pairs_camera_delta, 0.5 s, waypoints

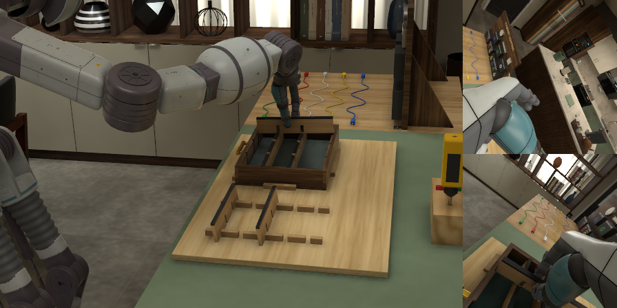R 152 -94 2058, 12 91 39, 24 -41 88, 3, tips 22 46 153, 30 68 155, 6 69 154. L 72 -550 1722, 65 46 -61, -65 -10 -76, 119, tips 21 14 152, 30 -130 154, 6 -130 154. Camera 807, -3 -92 -38

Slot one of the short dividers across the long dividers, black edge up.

R: position x=+1 y=+6 z=+2 rotation rx=+1.0 ry=-1.5 rz=+3.3 grip=-3 thumb thumb_x=+3 thumb_y=+17 thumb_z=-6 index index_x=-1 index_y=-12 index_z=-5 middle middle_x=+1 middle_y=-6 middle_z=-2 | L: position x=+0 y=+0 z=+0
